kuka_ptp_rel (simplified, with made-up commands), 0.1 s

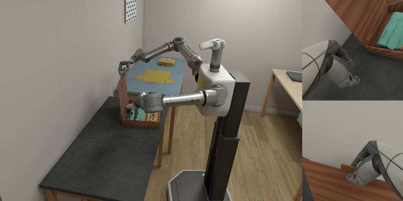R joints 79 95 -87 111 84 -18 57, 682 -397 385, 21 52 -83, 98 -9 19, 4, tips 16 36 134, 17 66 135, 7 47 80, -11 44 70. L joints 87 37 -105 114 35 -46 84, 587 -54 178, 0 -1 -100, -77 64 0, 17, tips 15 -27 135, 16 -74 136, 7 -47 80, -11 -44 71. Torso joints 785. Base. Camera 537 1458 1118, -5 -88 -46, -100 3 4

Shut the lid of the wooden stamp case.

R: PTP_REL {A1 -4.76, A2 1.96, A3 2.45, A4 2.15, A5 -10.49, A6 2.85, A7 8.18}
R: GRIP(8.0)
L: PTP_REL {A1 -0.01, A2 -0.01, A3 -0.01, A4 -0.09, A5 0.04, A6 0.08, A7 -0.05}
L: GRIP(17.5)
